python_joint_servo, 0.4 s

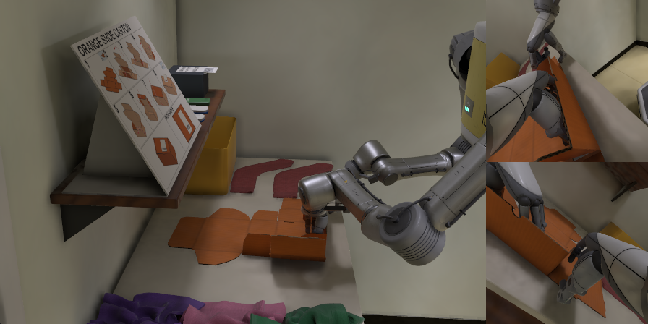R joints -20 24 -22 121 -9 -48 33, 439 -288 35, 22 1 -98, 98 1 22, 27, tips 15 21 122, 17 80 123, 7 47 80, -11 43 72. L joints 40 16 -68 93 57 -54 -26, 468 -124 17, 1 -3 -100, 13 99 -3, 98, tips 9 6 134, 25 -108 135, 7 -107 135, -11 -110 131. Torso joints 851. Base. Camera 673 1338 803, 0 -94 -35, -100 -1 1
right.servo_j([-0.346, 0.425, -0.381, 2.103, -0.162, -0.839, 0.570])
right.gripper.move(0.027)
right.move_thumb(0.015, 0.021, 0.122)
right.move_index(0.017, 0.080, 0.123)
right.move_middle(0.007, 0.047, 0.080)
right.move_ring(-0.011, 0.043, 0.072)
left.servo_j([0.690, 0.279, -1.194, 1.623, 0.996, -0.949, -0.458])
left.gripper.move(0.098)
left.move_thumb(0.009, 0.006, 0.134)
left.move_index(0.025, -0.108, 0.135)
left.move_middle(0.007, -0.107, 0.135)
left.move_ring(-0.011, -0.110, 0.131)
torso.move(0.851)
base.move(0.000, 0.000, 0.000)

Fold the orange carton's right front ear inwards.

right.servo_j([-0.308, 0.377, -0.422, 2.130, -0.200, -0.931, 0.566])
right.move_thumb(0.014, 0.021, 0.123)
right.move_index(0.016, 0.081, 0.124)
right.move_middle(0.007, 0.046, 0.080)
right.move_ring(-0.011, 0.043, 0.071)
left.servo_j([0.690, 0.263, -1.208, 1.582, 0.998, -0.950, -0.467])
left.gripper.move(0.102)
left.move_thumb(0.010, 0.004, 0.134)
left.move_index(0.025, -0.109, 0.135)
left.move_middle(0.005, -0.121, 0.134)
left.move_ring(-0.011, -0.109, 0.131)
torso.move(0.850)
